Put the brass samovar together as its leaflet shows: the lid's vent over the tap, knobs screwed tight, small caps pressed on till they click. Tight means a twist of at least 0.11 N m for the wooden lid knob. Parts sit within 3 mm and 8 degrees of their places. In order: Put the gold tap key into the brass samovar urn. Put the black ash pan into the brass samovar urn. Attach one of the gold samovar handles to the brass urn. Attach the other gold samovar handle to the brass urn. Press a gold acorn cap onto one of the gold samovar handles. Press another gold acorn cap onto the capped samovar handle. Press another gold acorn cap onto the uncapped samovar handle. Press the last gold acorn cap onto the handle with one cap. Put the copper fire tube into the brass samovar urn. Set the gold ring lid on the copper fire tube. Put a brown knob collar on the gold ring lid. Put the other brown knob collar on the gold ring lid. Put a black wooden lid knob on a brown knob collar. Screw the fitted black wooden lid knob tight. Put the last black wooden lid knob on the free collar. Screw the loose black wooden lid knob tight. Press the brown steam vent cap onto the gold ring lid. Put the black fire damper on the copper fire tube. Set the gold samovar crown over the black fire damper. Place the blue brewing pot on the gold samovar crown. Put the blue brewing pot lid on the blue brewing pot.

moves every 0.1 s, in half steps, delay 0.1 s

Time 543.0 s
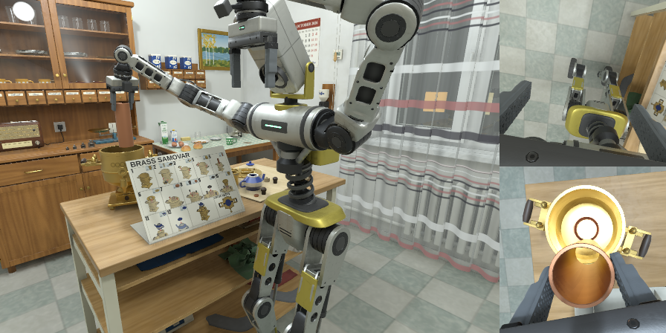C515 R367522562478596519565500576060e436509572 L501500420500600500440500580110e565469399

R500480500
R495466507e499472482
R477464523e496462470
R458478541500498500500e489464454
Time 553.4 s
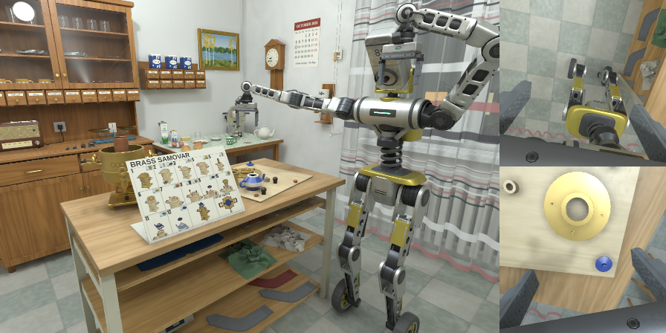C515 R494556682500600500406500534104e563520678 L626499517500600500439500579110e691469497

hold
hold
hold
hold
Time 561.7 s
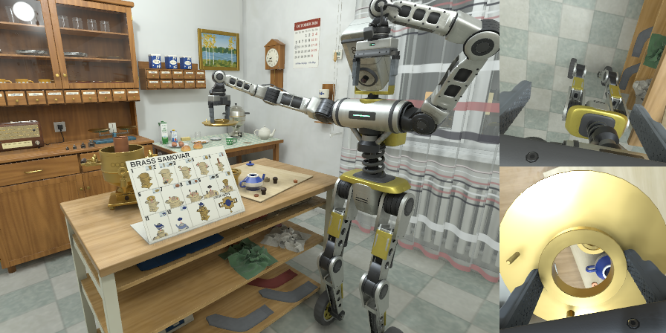C515 R458543629500600500569500572089e525512642 L593500491500600500439500579110e657469471

R500498500 B571500501
B573500501
B574500501
B575500501
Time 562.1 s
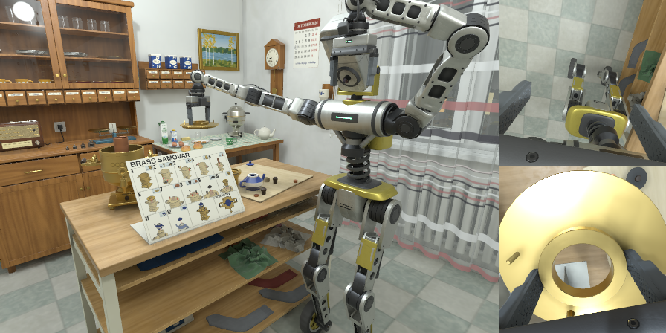C515 R434544610500600500569500572089e501512624 L569500472500600500438500579110e634469452

B575500501
B574500500
B572500500
B570500501
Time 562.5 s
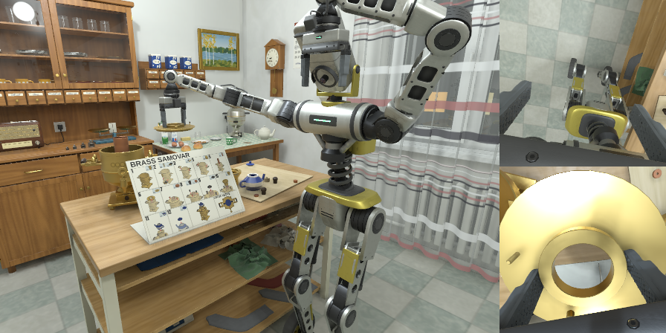C515 R409544590500600500569500572089e476512604 L544500452500600500438500579110e609469433

B567500501
B564500501
B561500500
B557500500
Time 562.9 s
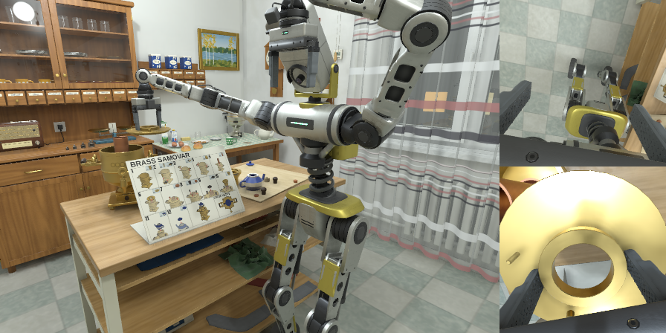C515 R386544571500600500569500572089e453512585 L522500434500600500438500579110e587469415

B551500500
B546500501
B540500501
B535500500
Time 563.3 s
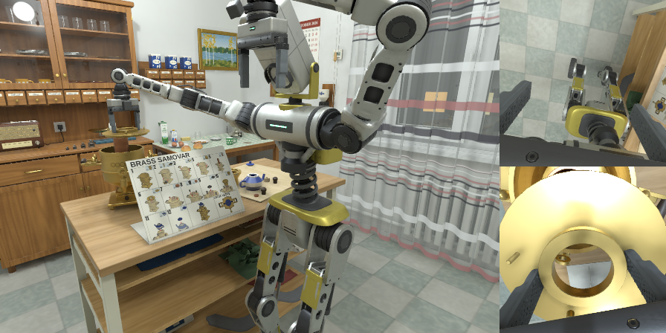C515 R368544557500600500569500572089e435512571 L504500420500600500438500578110e569469401

B528500500
B522500500
B514500500
B508500500
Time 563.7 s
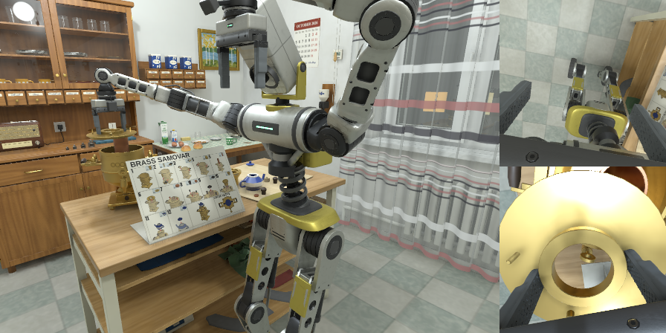C515 R358544549500600500569500572089e425512563 L494500412500600500438500578110e559469393

hold
hold
hold
hold
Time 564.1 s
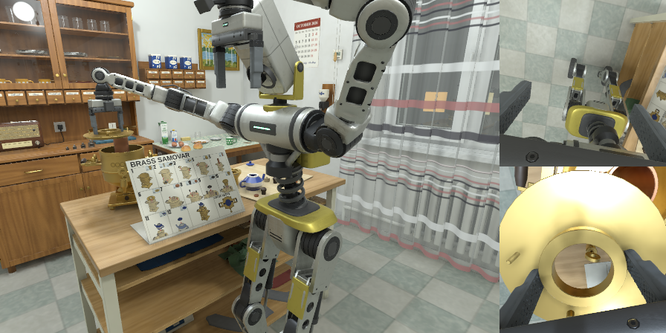C515 R357544548500600500569500572089e424512562 L493500411500600500438500578110e558469392

hold
R500500515
R502502536
R502508560
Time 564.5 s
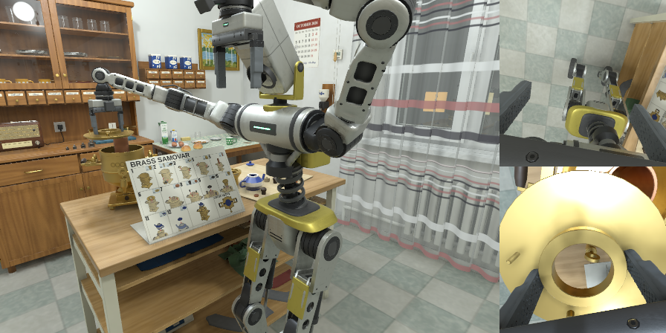C515 R357544549500600500569500573089e424513562 L493500411500600500438500578110e558469392

R500510574500502500500
R500512581
R500512574
R501514553
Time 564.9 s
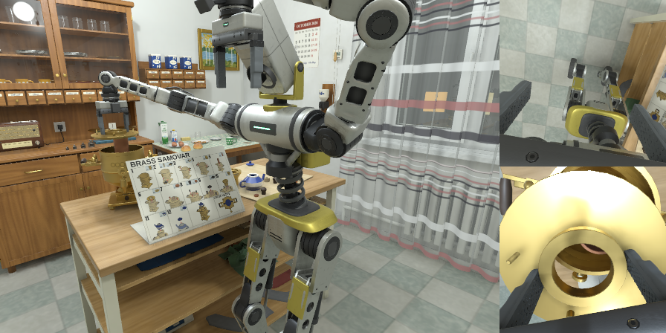C515 R357547564500600500569500572089e426514566 L493500411500600500438500578110e558469392

R500514530
R500508511
R501502503
hold
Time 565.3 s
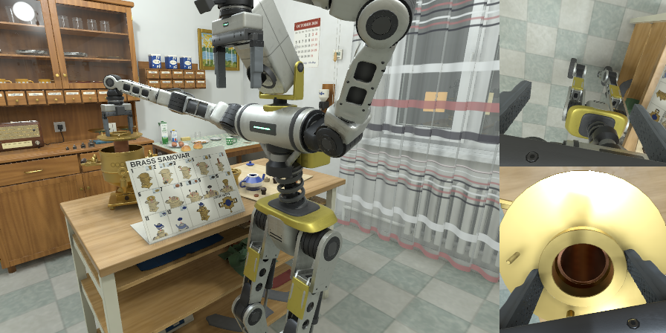C515 R357550572500600500570500572089e426516567 L493500411500600500438500578110e558469392

hold
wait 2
R501494498
hold
R503494499
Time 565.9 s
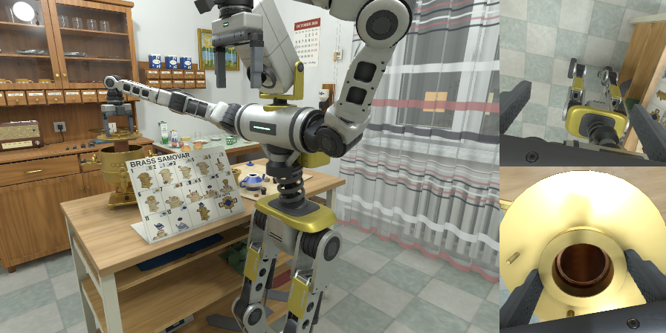C515 R357550572500600500570500572089e426516567 L493500411500600500438500578110e558469392

R503496499
hold
hold
R500500500
R500502500
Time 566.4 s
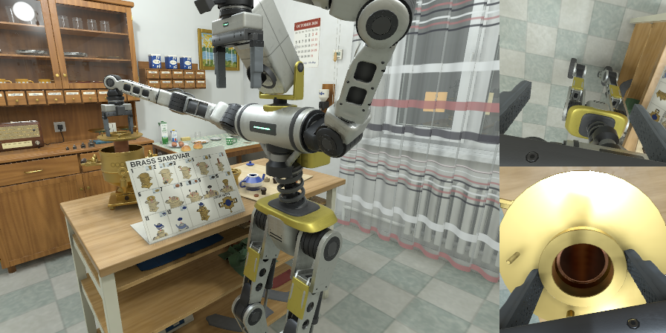C515 R357550572500600500569500572089e426516567 L493500411500600500438500578110e558469392

R501504498
R501504498
R501504498
R502504501
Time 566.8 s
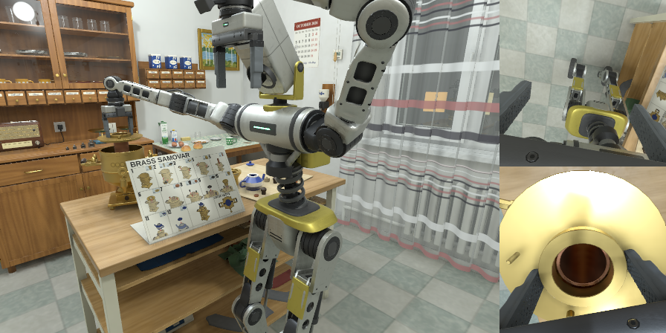C515 R357551572500600500570500572089e426517568 L493500411500600500438500578110e558469392

R502502501
hold
hold
R501506498
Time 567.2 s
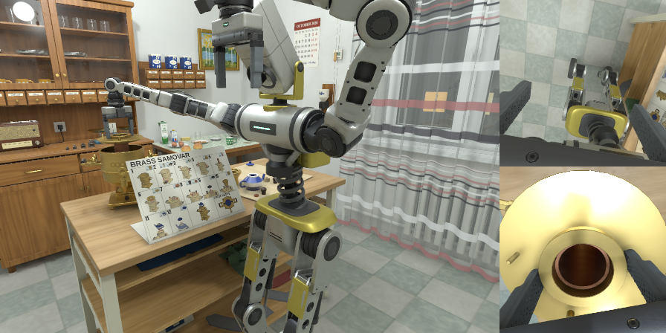C515 R357552572500600500570500572089e427517568 L493500411500600500438500578110e558469392

R501514498
R500522500
R500526500
R502530501500502500500
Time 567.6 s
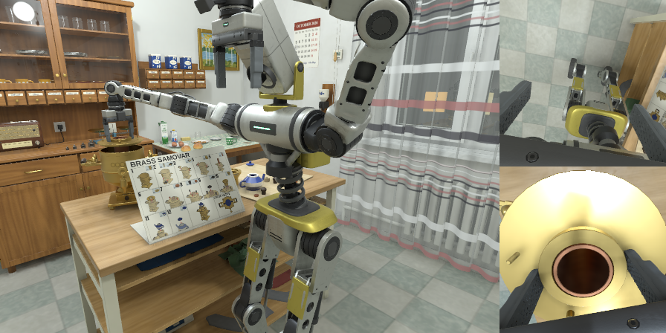C515 R357556572500600500569500572089e427519569 L493500411500600500438500578110e558469392

R502528501
R501524498
R501518498
R502508501
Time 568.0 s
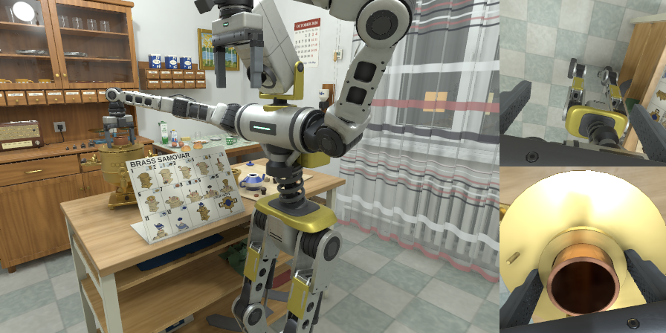C515 R357563572500600500570500571089e428521571 L493500411500600500438500578110e558469392

R500500500
hold
hold
R500502500500500500514
hold
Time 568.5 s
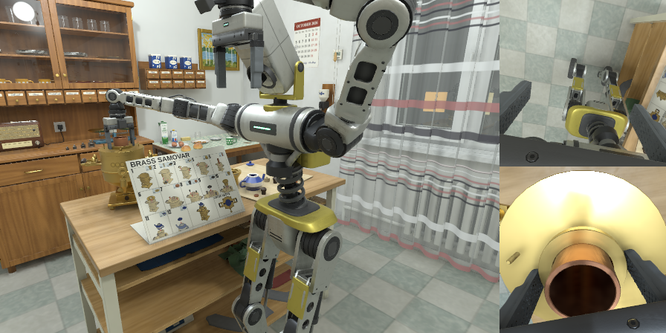C515 R357564572500600500570500571089e428522571 L493500411500600500438500578110e558469392

hold
R500500500
R500490500
R500472500
R501448498
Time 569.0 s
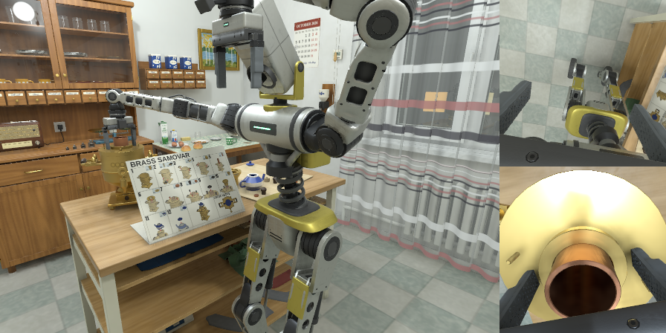C515 R357563572500600500570500571103e428522571 L493500411500600500438500578110e558469392

R503426499
R512428477500488500500e499472493
R532454442500470500500
R548482414500456500460
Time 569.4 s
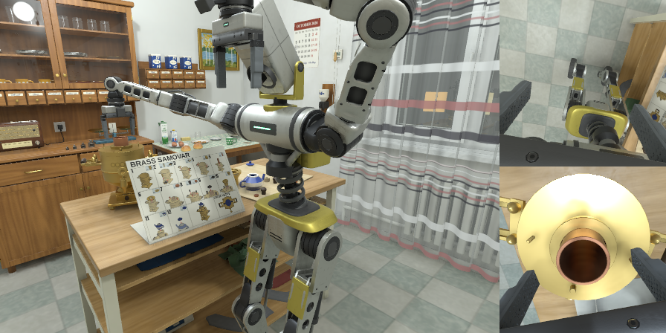C515 R359549568500600500566500575103e428517570 L493500411500600500438500578110e558469392

R555500404500452500460
R555508399500450500460
R555512399499450497472
R555510399499450497500
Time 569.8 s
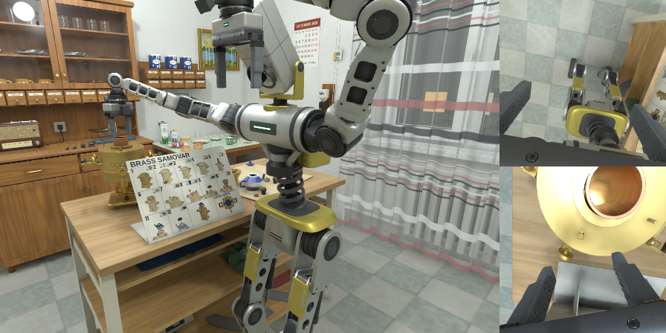C515 R369548550499600501540500592060e431521574 L493500411500600500438500578110e558469392

R555510399499450497500
R555510398498450499500
R555512398498450499500e489484484
R555512398498450499500
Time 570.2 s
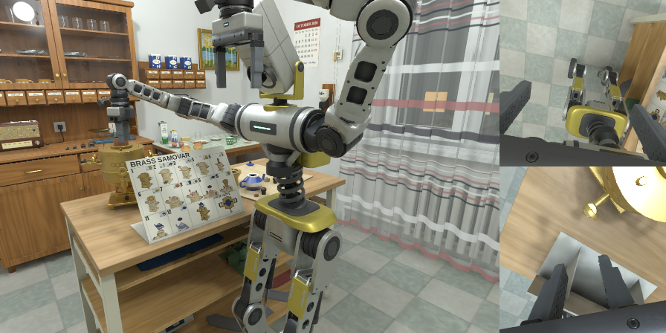C515 R380550529499600500504500600036e431521573 L493500411500600500438500578110e558469392

R555510398498450499500
R553510403499452497500
R547508411499456497500
R538508427500464500500
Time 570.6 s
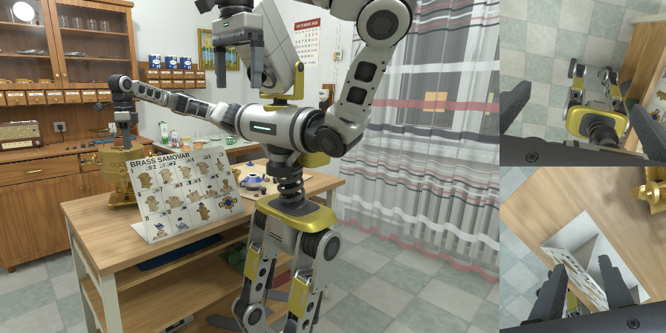C515 R391552508499600500469500595036e427517568 L493500411500600500438500578110e558469392

R528506447500474500500
R516502468498484499500e494486484
R507502488
hold
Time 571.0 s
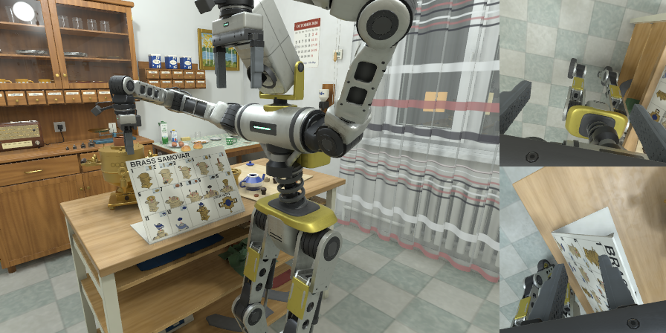C515 R397553496500600500450499587036e423513562 L493500411500600500438500578110e558469392

hold
hold
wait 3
R497500501
hold
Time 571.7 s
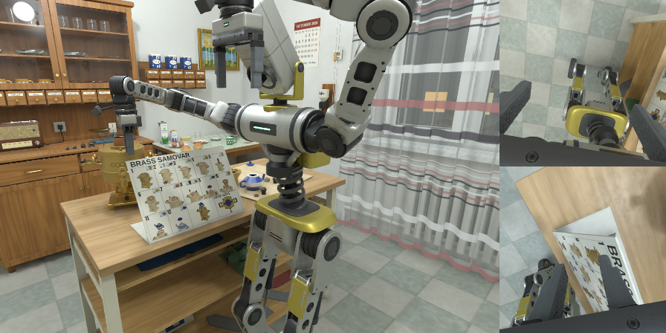C515 R397553496500600500450500587036e424513562 L493500411500600500438500578110e558469392

hold
hold
B497500500
B488500500
R502500501 B476500499
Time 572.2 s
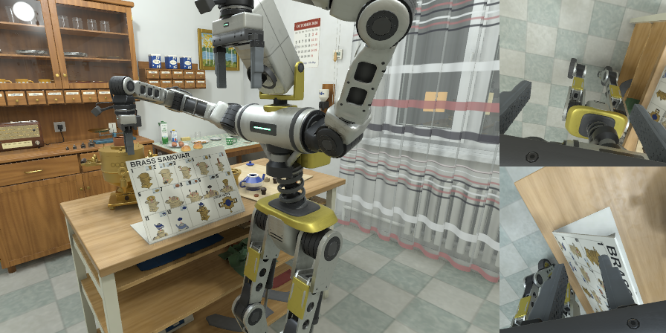C515 R397553497500600500450500587036e424513562 L493500411500600500438500578110e558469392

B464500499
B454500498
B445500498
B439500498
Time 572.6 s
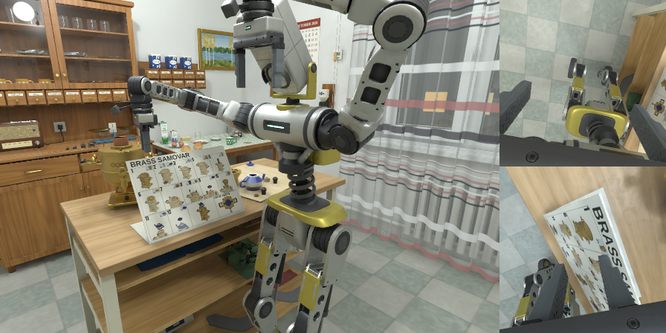C515 R410553507500600500450500587036e435513571 L506500422500600500438500579110e568469400

B435500498
B434500498
B435500498
B439500498
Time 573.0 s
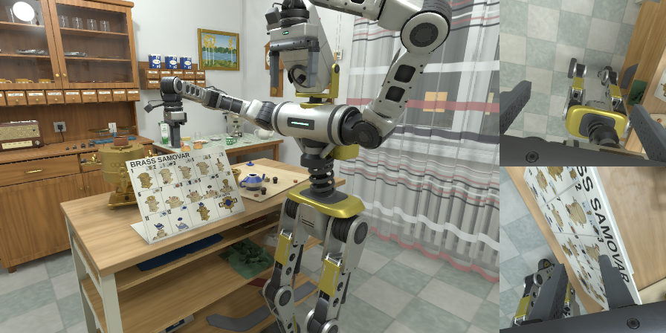C515 R432553525500600500451500587036e457513589 L527500439500600500439500579110e589469417

B445500498
B454500499
B464500499
B476500499
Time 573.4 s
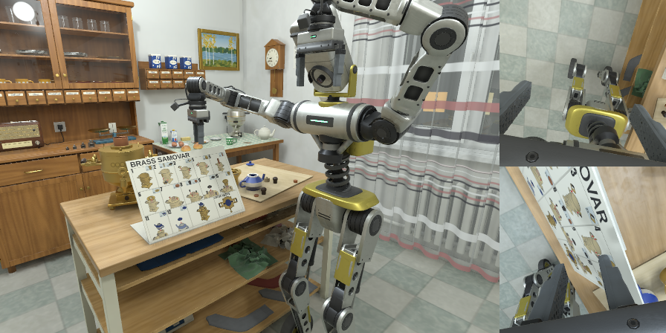C515 R450553540500600500451500587036e476513604 L545499453500600500439500579110e607469432

B488500500
B493500500
B488500500
B475500500
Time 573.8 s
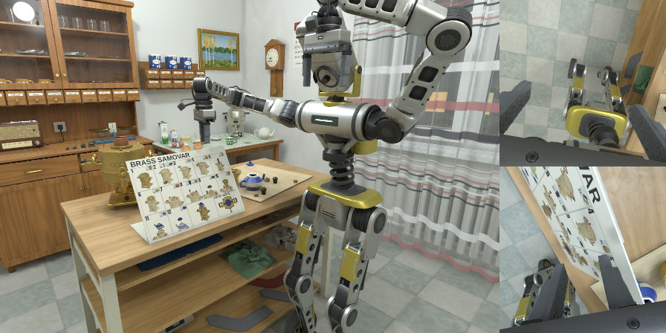C515 R454553543500600500451500587036e482513608 L549500456500600500439500579110e613469436

B462500501
B451500501
B443500501
B437500502
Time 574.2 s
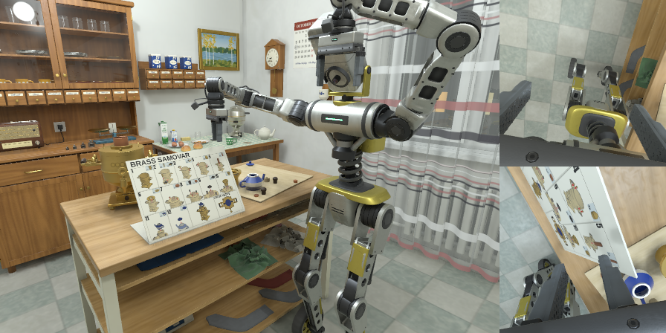C515 R470553555500600500451500587036e498513621 L565500469500600500439500579110e629469449

B434500502
B434500501
B436500501
B441500501
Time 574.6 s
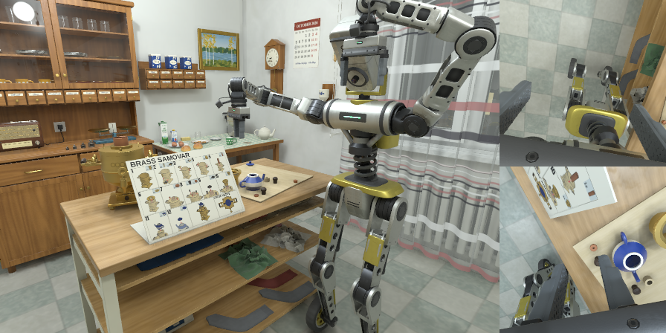C515 R490553570500600500451500587036e514513633 L585500484500600500439500579110e646469462

B447500501
B456500501
B467500501
B479500501
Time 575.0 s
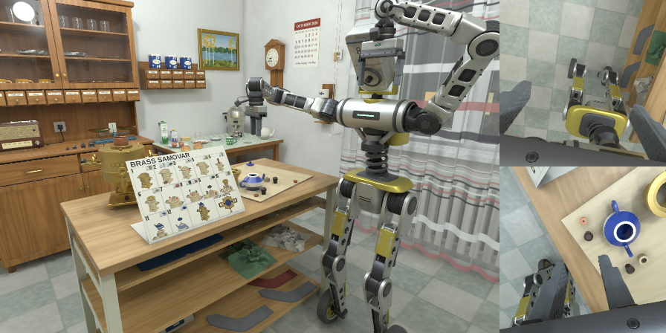C515 R507553583500600500450500587036e532513647 L602499497500600500438500579110e665469476

B490500500
hold
hold
hold
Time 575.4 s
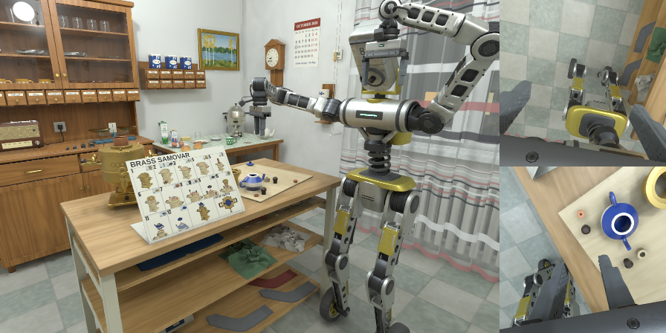C515 R510553585500600500450500587036e537513651 L605500499500600500438500579110e670469480

hold
hold
R498516499
R496536498
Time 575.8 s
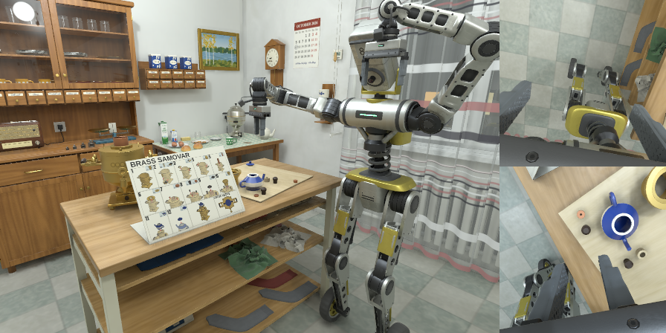C515 R509553585500600500450500587036e536513650 L605500499500600500438500579110e669469479

R496558498
R494574498
R493590495
R493600495
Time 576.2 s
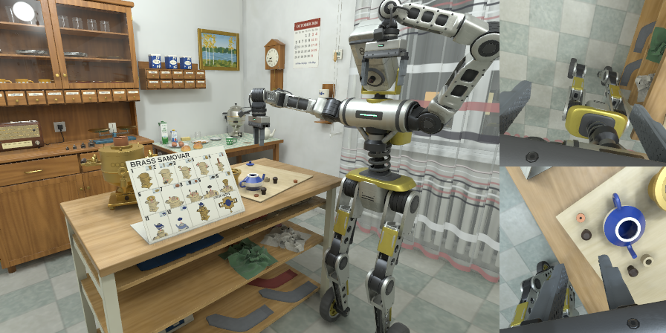C515 R509567585500600500450500587036e536517651 L605500499500600500438500579110e670469480

R493606497e493520495
R493604497e491518490
R493604495500498500500e489514484
R493602495
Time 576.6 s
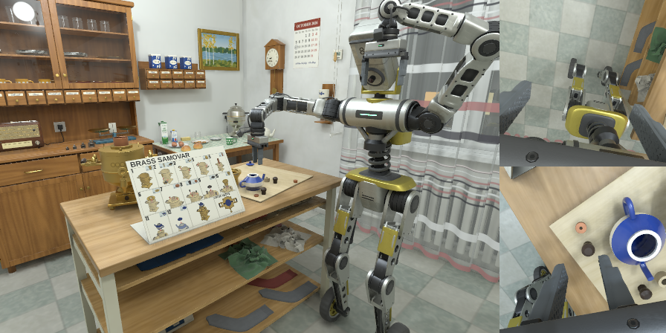C515 R507589584500600500450500587036e534521650 L605500499500600500438500579110e670469480

R493592497
R494580498
R496560498
R499540497
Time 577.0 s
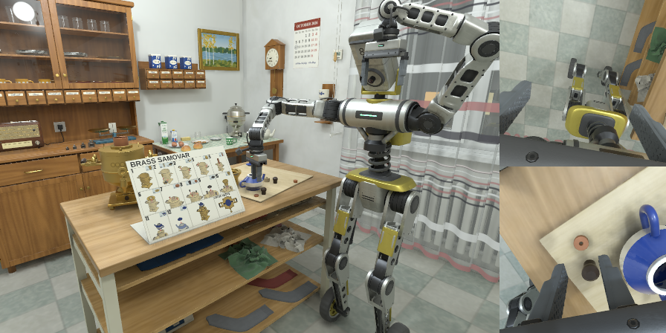C515 R506608583500600500450500586036e531525645 L605500499500600500438500579110e669470480

R500520500
hold
hold
hold
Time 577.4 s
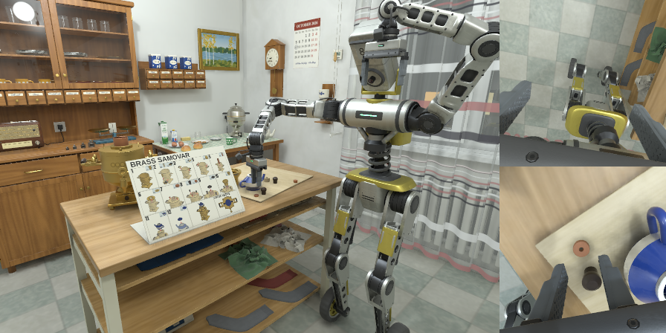C515 R506612583500600500450500586036e531527644 L605500499500600500438500579110e669470480

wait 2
R498498499
hold
R499500497
hold
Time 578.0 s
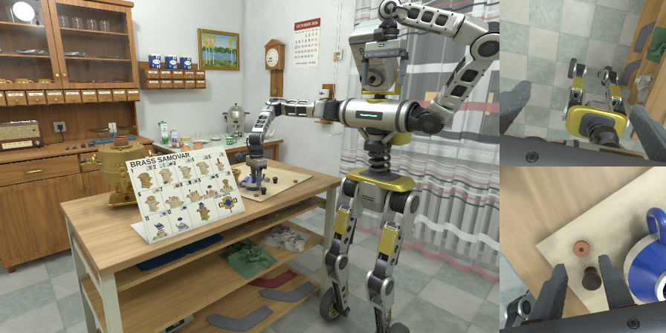C515 R506612583500600500450500586036e531527643 L605500499500600500438500579110e669470480

hold
hold
R502516501
R502534501
R500548500
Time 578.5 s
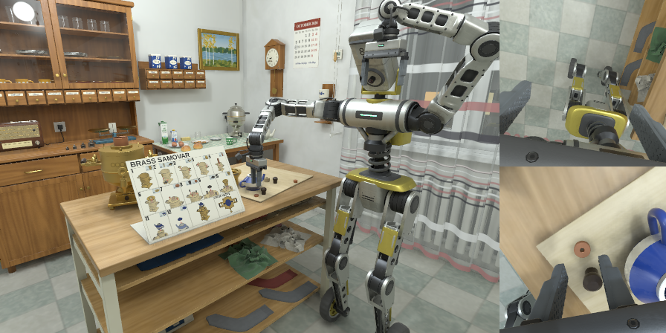C515 R506613583500600500450500586036e530527643 L605500499500600500438500579110e669470480

R500554500
R500550500
R500536500
R500520500
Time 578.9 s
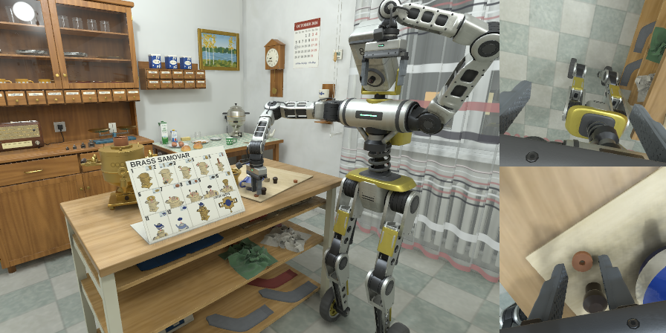C515 R506623583500600500450500586036e529531640 L605500499500600500438500579110e669470480

R500508500
hold
hold
R500500500500500500464
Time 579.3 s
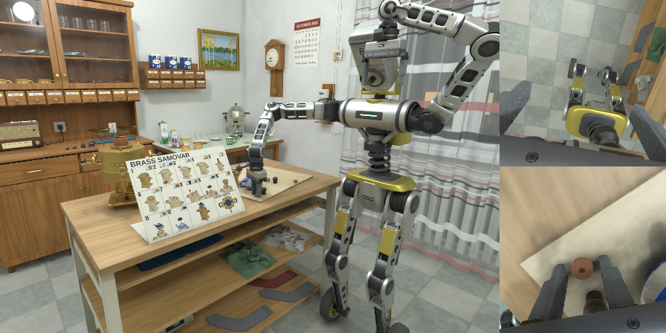C515 R506626583500600500450500586036e529532639 L605500499500600500438500579110e669470480

hold
hold
hold
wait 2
R500484500
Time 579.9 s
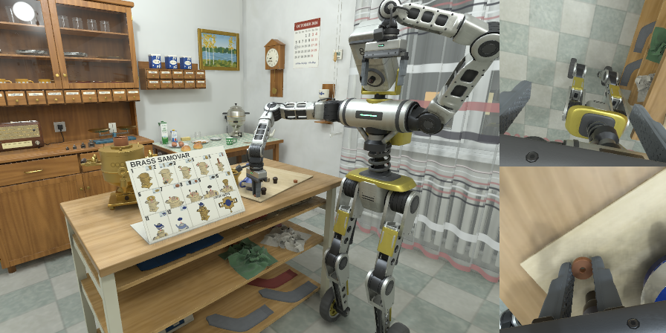C515 R506626583500600500450500586021e529532639 L605500499500600500438500579110e669470480

R500464500
R498438506
R495424515
R486418537500506500500
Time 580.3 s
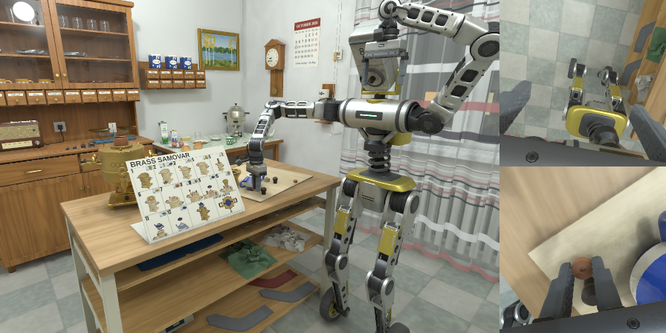C515 R505617583500600500450500586021e530530642 L605500499500600500438500579110e669470480

R476424560500512500500
R472430575500514500500
R468436580500514500500
R456438577500516500500
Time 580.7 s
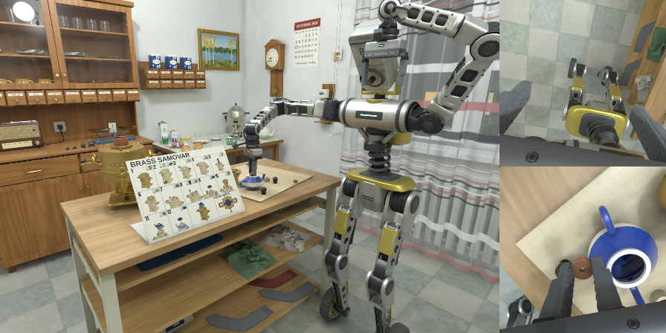C515 R501601596500600499457500590021e537527654 L605500499500600500438500579110e669470480

R446440570503516499500
R439438565503516499500
R439438565502516501500
R445438568500516500500
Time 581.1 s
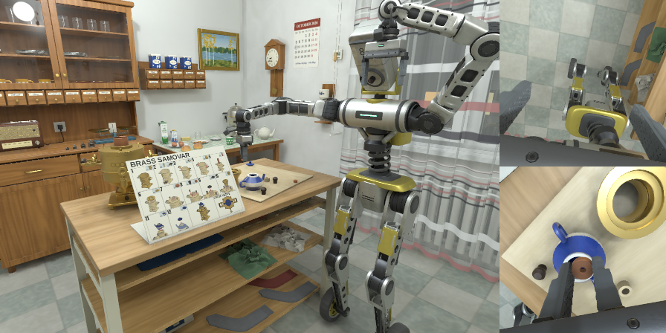C515 R489587611500600500468500595021e542527660 L605500499500600500438500579110e669470480

R449438572500514500500
R454438576502514501500
R463440580502516501500
R471440583502516501500
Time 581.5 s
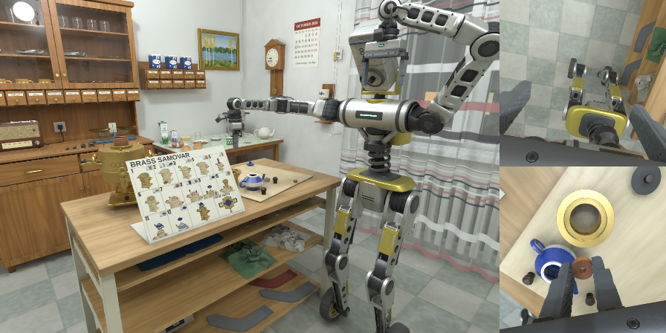C515 R479574627500600500478500598021e542526661 L605500499500600500438500579110e670470480

R477440588500514500500
R484442591500514500500
R490446594502514501500
R496448594502512501500
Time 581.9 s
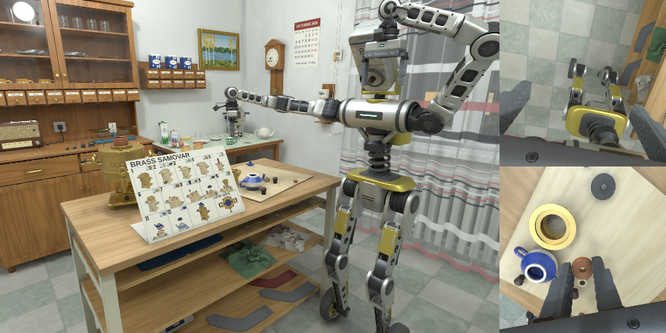C515 R475560648500600499490501600021e543524662 L605500499500600500438500579110e669470480

R499450593502512501500e501482498
R498452584502512501500e497474492
R495456572502510501500
R492466553502508501500
